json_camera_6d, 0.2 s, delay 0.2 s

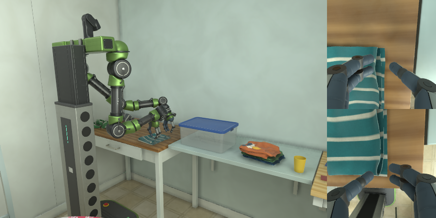R -71 203 1793, 0 91 42, 79 26 -56, 27, tips 0 -23 146, 12 21 147, -12 21 147. L 47 172 1926, 3 95 30, 69 20 -70, 27, tips 0 23 146, 12 -21 147, -12 -21 147. Base. Camera 1400, -2 -98 -20
{"right": {"position": [-0.071, 0.203, 1.793], "rotation": [0.613, -0.335, 0.716, 0.790, 0.259, -0.555], "gripper": 0.027, "thumb": [0.000, -0.023, 0.146], "index": [0.012, 0.021, 0.147], "middle": [-0.012, 0.021, 0.147]}, "left": {"position": [0.047, 0.172, 1.926], "rotation": [0.723, -0.228, 0.652, 0.690, 0.200, -0.696], "gripper": 0.027, "thumb": [0.000, 0.023, 0.146], "index": [0.012, -0.021, 0.147], "middle": [-0.012, -0.021, 0.147]}, "base": [0.000, 0.000, 0.000]}

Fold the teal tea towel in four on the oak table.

{"right": {"position": [-0.071, 0.202, 1.794], "rotation": [0.611, -0.345, 0.712, 0.791, 0.262, -0.552], "gripper": 0.027, "thumb": [0.000, -0.022, 0.146], "index": [0.012, 0.022, 0.147], "middle": [-0.012, 0.021, 0.147]}, "left": {"position": [0.047, 0.171, 1.926], "rotation": [0.724, -0.225, 0.652, 0.690, 0.203, -0.695], "gripper": 0.027, "thumb": [0.000, 0.023, 0.146], "index": [0.012, -0.022, 0.147], "middle": [-0.012, -0.022, 0.147]}, "base": [0.000, 0.000, 0.000]}
